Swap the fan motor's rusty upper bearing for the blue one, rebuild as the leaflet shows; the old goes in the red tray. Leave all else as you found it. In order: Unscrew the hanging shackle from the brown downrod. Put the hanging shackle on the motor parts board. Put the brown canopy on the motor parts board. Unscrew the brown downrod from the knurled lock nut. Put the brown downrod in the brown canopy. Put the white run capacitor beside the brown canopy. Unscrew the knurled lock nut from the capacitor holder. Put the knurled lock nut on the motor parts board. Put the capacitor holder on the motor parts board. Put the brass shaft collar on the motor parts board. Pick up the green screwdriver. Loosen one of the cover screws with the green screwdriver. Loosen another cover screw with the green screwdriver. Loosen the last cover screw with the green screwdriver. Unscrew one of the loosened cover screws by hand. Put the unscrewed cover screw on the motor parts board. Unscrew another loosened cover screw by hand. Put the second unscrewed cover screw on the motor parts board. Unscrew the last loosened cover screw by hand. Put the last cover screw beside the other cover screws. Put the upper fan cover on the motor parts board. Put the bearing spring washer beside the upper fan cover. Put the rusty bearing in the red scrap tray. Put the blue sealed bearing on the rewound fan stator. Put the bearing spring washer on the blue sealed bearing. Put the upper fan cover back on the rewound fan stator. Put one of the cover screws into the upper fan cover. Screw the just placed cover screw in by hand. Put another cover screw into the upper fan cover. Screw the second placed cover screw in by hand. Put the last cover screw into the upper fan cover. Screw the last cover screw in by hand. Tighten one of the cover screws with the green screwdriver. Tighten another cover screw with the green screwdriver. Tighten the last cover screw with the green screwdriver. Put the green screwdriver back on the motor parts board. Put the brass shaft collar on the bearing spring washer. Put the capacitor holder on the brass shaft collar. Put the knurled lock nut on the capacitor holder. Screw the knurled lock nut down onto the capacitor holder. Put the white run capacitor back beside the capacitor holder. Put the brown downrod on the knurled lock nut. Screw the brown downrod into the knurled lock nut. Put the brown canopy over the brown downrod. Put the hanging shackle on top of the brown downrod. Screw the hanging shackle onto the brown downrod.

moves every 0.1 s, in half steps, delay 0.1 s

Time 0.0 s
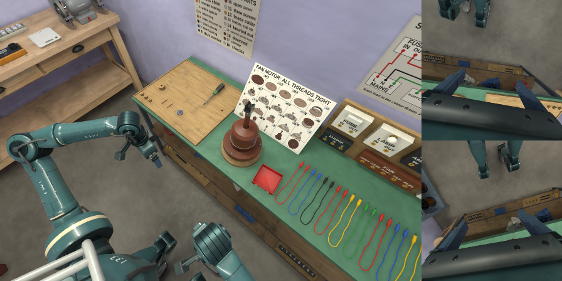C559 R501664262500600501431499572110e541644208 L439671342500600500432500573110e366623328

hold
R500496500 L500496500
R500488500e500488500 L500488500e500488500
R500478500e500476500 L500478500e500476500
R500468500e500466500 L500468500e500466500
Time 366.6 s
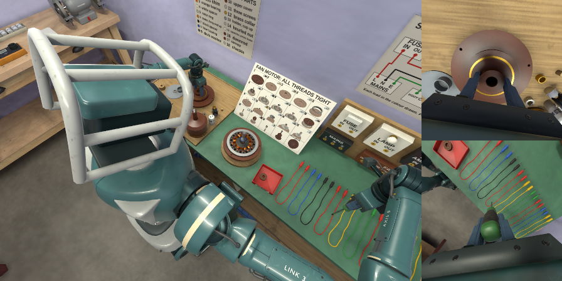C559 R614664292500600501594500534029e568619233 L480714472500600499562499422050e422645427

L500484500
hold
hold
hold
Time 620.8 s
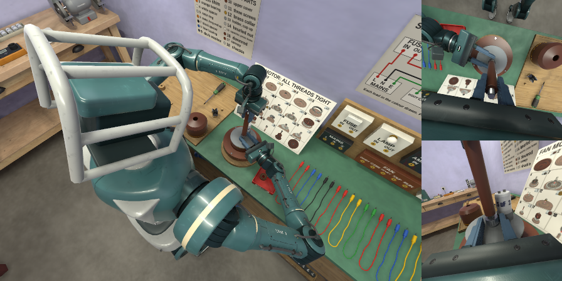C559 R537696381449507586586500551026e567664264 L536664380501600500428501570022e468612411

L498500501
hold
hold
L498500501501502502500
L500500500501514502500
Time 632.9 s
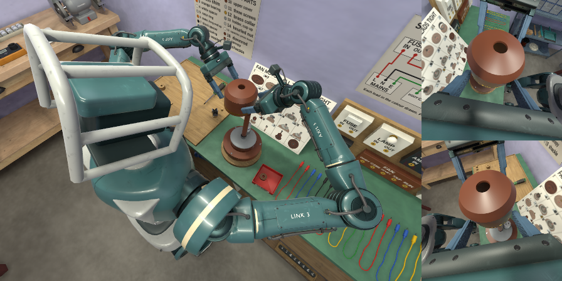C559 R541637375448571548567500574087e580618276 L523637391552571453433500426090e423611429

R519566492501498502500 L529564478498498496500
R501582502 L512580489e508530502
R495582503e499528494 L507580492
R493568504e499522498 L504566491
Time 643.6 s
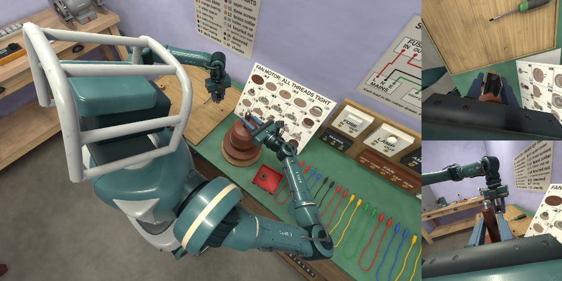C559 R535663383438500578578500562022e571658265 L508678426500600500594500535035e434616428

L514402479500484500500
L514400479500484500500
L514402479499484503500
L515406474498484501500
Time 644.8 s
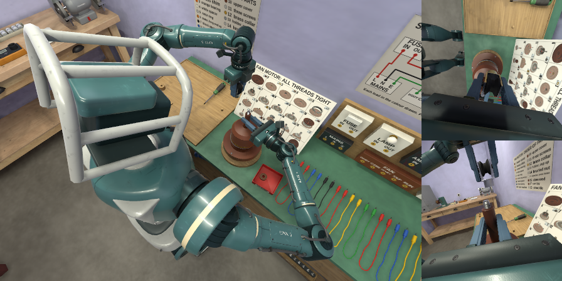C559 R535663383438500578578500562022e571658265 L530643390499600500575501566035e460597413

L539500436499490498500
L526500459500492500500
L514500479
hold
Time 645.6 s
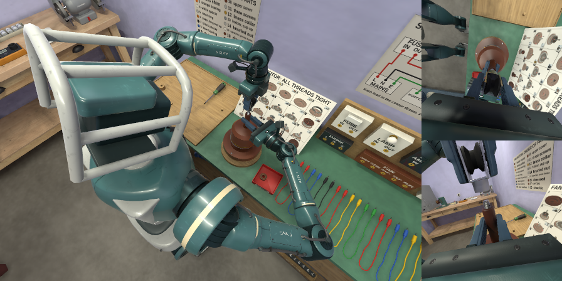C559 R535663383438499578578500562022e571658265 L536643380500600500571501571035e467597407

L500504500
L500508500
L502510499
L502512499
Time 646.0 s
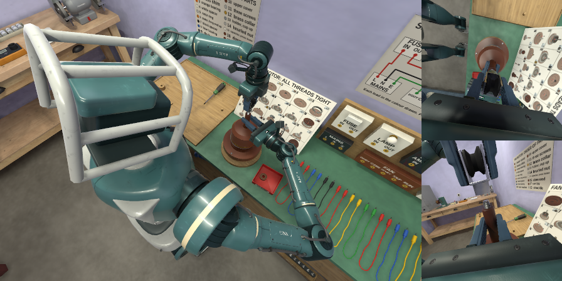C559 R535663383438500578578500562022e571658265 L536644380500600500571500571035e467597407

L502514499
L500514500
L500512500
L500510500
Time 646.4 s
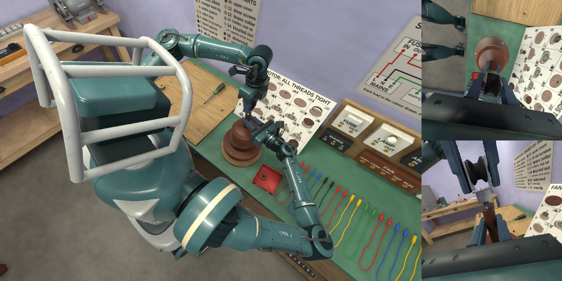C559 R535663383438500578578500562022e571658265 L537647380500600500571501571035e467599408

L500506500
L500502500
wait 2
L500502500
L500504500
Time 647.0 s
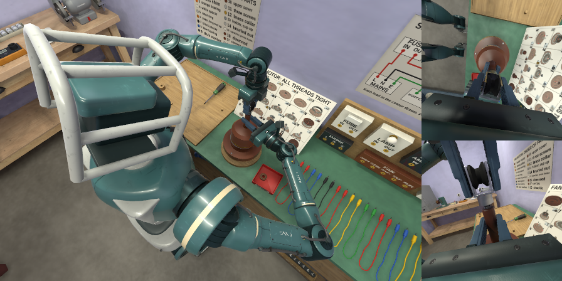C559 R535663383438500578578500562022e571658265 L537648380500600500571501571035e467599408

L500506500
L500506500500506500500
L500504500500544500500
L500502500500584500500
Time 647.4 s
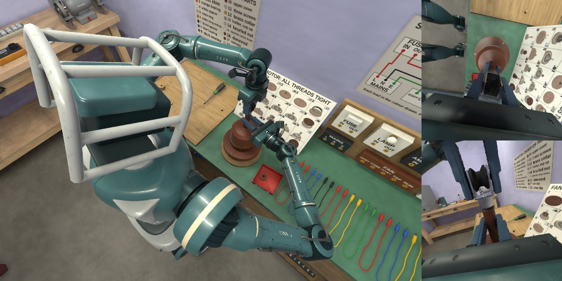C559 R535663383438500578578500562022e571658265 L537649380500600500579501561035e467600408

L501502502500602500500
L501502502500606500500
L500502500499606498500
L500502500499606498500
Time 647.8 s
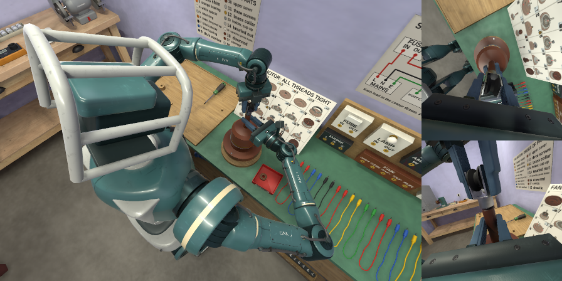C559 R535663383438500578578500562022e571658265 L537649380499600500599500489035e468603409

L500502500500606500500
L502502499500606500500
L503502501500606500500
L501502502499606498500
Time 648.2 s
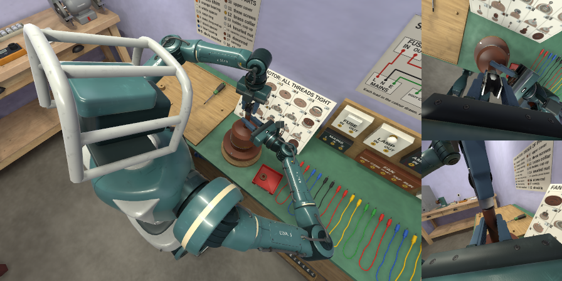C559 R535663383438499579579500562022e571659265 L537649380499600500569500428035e469605409

L500502500499604498500
L500502500499606498500
L502502499500606500500
L502502499500604500500
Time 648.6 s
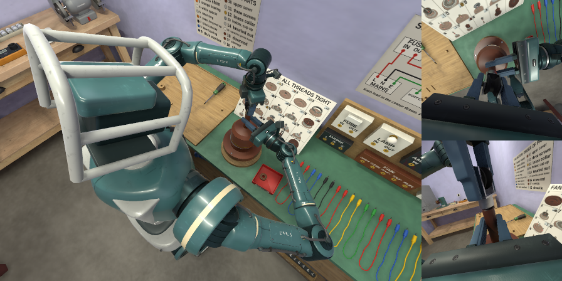C559 R535663383438499578578500562022e571659265 L536649380500600500499500400035e469607409

L502502499500606500500
L502502499500608500500
L502502499500608500500
L502502499500606500500
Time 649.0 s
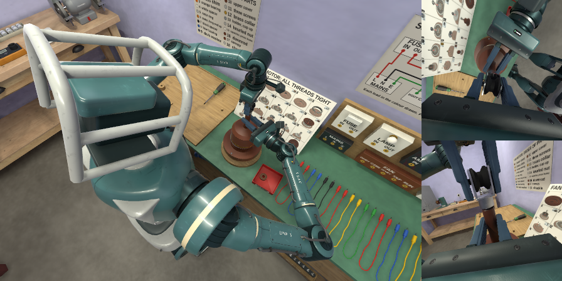C559 R535663383438499578578500562022e571659265 L537649380500600500422500438035e469609409

L500502500500606500500
L500502500500606500500
L500502500500606500500
L502502499500606500500
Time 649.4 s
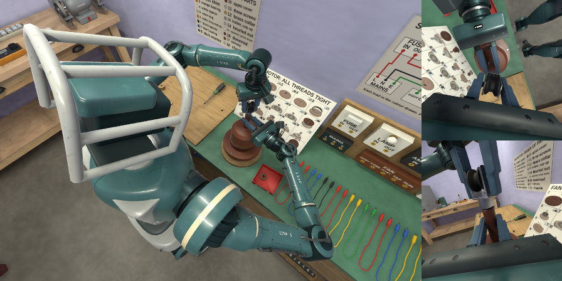C559 R535663383438499578578500562022e571659265 L537649380500600500400500502035e469610410

L502502499500604500500
L500502500500596500517
L500502500500562500500
L500500500500524500500
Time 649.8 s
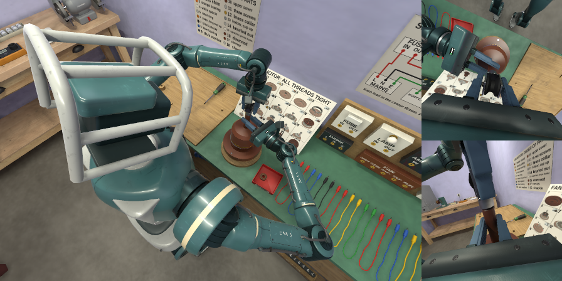C559 R535663383438500578578500562022e571658265 L537650380500600500428500569050e470611410

hold
L500500500500492500500
L500500500500454500500
L500500500500416500500
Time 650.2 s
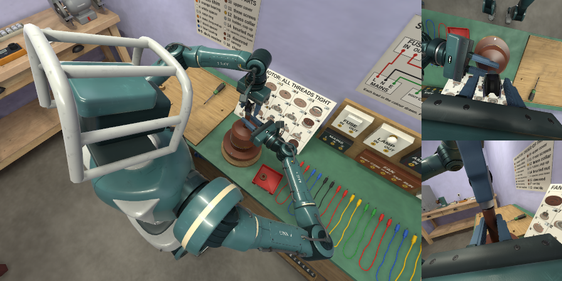C559 R535663383438500578578500562022e571658265 L537650380500600500425500566052e470611410

L500500500500398500500
L500500500500396500500
L500500500500394500500
L500500500500394500500
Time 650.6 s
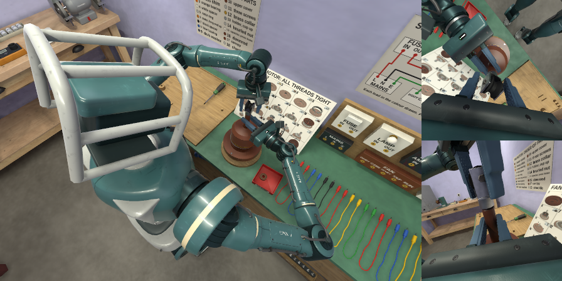C559 R535663383438500578578500562022e571658265 L537650380500600500400500498052e469610409

L500500500500394500500
L500500500500392500500
L500500500500394500500
L500500500500396500500
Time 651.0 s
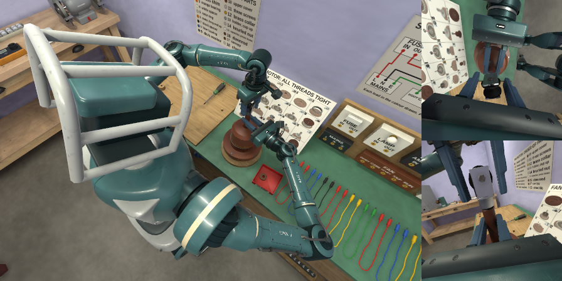C559 R535663383438500578578500562022e571658265 L537650380500600500439500421052e469609409

L500500500500396500500
L500500500500394500500
L500500500500394500500e497486499
L500500500500396500500
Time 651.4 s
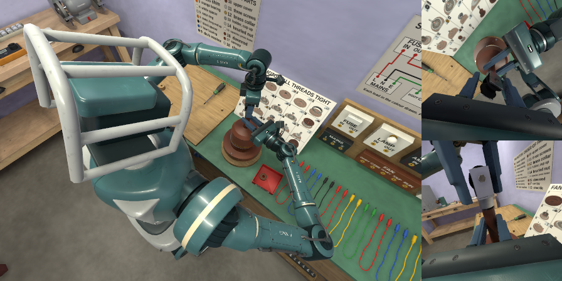C559 R535663383438500578578500562022e571658265 L537650380500600499511499401052e469607409

L500500500500392500500
L500500500500392500500
L500500500500396500500
L500500500500394500500
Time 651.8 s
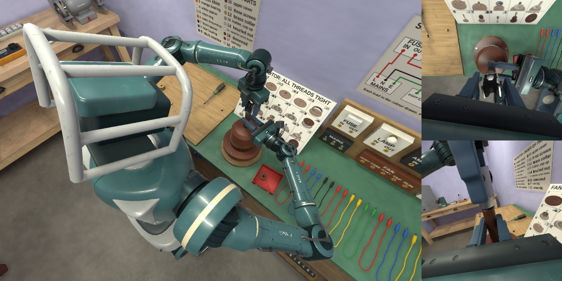C559 R535663383438500578578500562022e571658265 L537650380500600500572500431052e468605409

L500500500500394500500
L500500500500396500500
L500500500500396500500
L500500500500394500500
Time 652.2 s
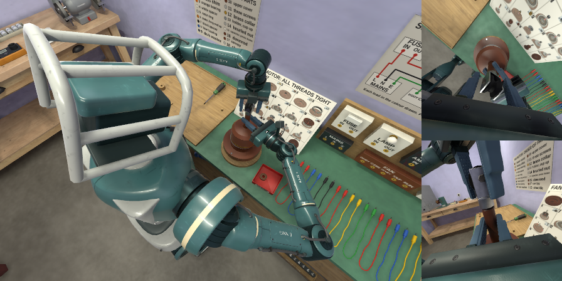C559 R535663383438500578578500562022e571658265 L537650380500600500600500502052e468602409

L500500500500394500500
L500500500500400500500
L500500500500438500500
L500500500498478501500
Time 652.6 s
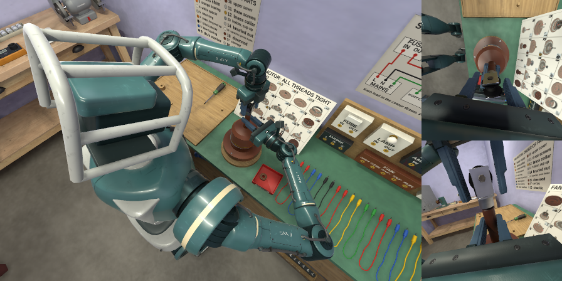C559 R535663383438500578578500562022e571658265 L537650380500600500573500568052e467600408

hold
L500500500500500500473
hold
hold
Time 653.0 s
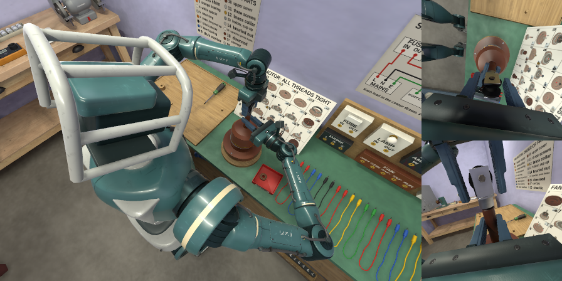C559 R535663383438500578578500562022e571658265 L537650380500600500570500571041e467600408

hold
L500500500500508500500
L500500500500544500500
L500500500500584500500
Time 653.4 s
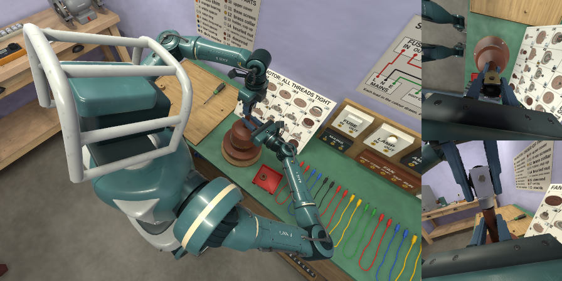C559 R535663383438500578578500562022e571658265 L537650380500600500575500566036e467600408

L500500500500602500500
L500500500500606500500
L500500500500606500500
L500500500500606500500
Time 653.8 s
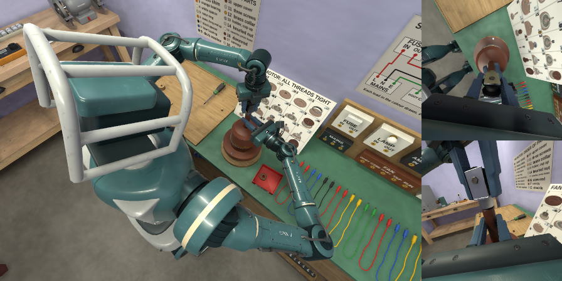C559 R535663383438500578578500562022e571658265 L537650380500600500599500489036e468603409

L500500500500606500500
L500500500500606500500
L500500500500606500500
L500500500500606500500
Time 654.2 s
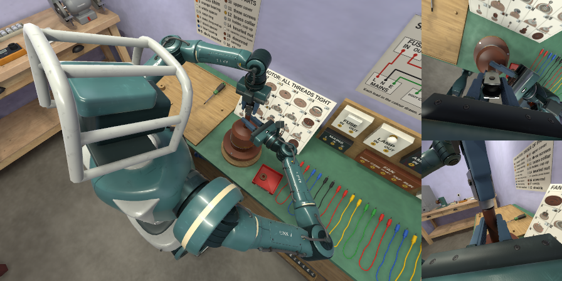C559 R535663383438499578578500562022e571658265 L537650380500600499570500428036e468606409

L500500500500604500500
L500500500500606500500
L502500499500606500500
L502500499500606500500
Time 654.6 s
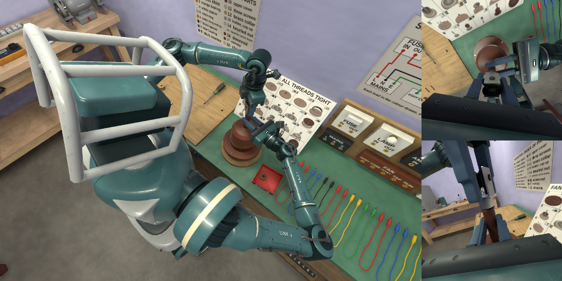C559 R535663383438499578578500562022e571658265 L537650380499600499489499401036e469608409

L500500500500606500500
L500500500499604498500
L500500500499606498500
L502500499500608500500
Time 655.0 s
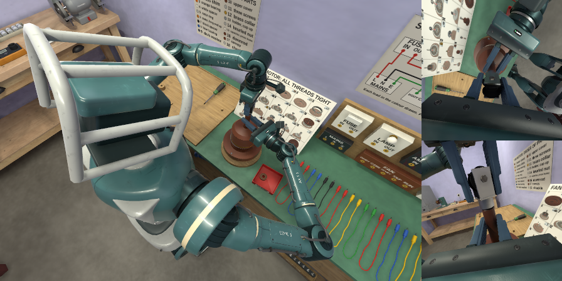C559 R535663383438499578578500562022e571658265 L537650380500600499422499438036e469609410

L502500499502604499500
L502500499500604500500
L500500500499606498500
L500500500499608498500
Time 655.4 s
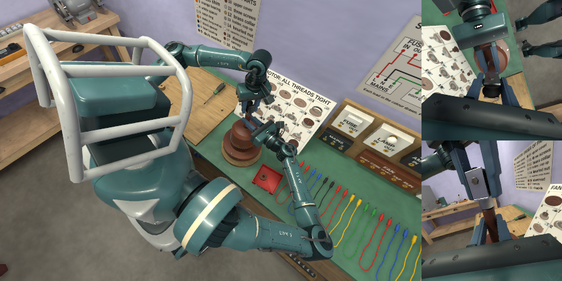C559 R535663383438499578578500562022e571658265 L537650380499600500400499501036e469611409

L500500500500608500500
L502500499500598500500
L502500499500562500500
L500500500500522500500
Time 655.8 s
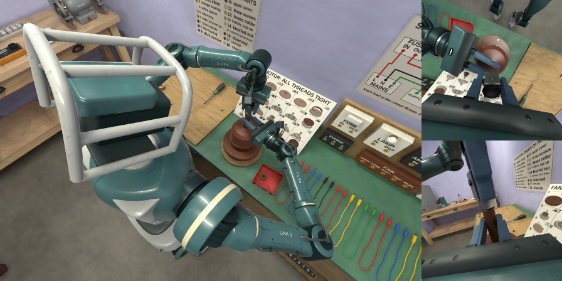C559 R535663383438499578578500562022e571658265 L537650380500600500428500569036e470612409

hold
hold
L500500500500500500516
hold
